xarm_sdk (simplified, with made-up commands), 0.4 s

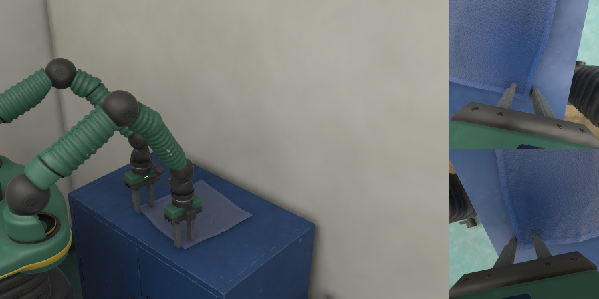R 502 -240 17, 0 0 -100, 100 1 0, 40. L 503 -10 18, 0 0 -100, -100 0 0, 40. Camera -353 -1473 1202, 55 67 -50, 77 -63 1
right.set_servo_cartesian([502.3, -240.0, 17.4, 179.8, -0.2, 90.5])
right.set_gripper_position(307)
left.set_servo_cartesian([503.4, -9.6, 18.4, 179.8, 0.1, -89.8])
left.set_gripper_position(313)

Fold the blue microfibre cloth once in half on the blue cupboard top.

right.set_servo_cartesian([502.6, -239.9, 8.1, 180.0, -0.2, 90.3])
left.set_servo_cartesian([502.1, -9.1, 8.1, 180.0, 0.0, -89.7])
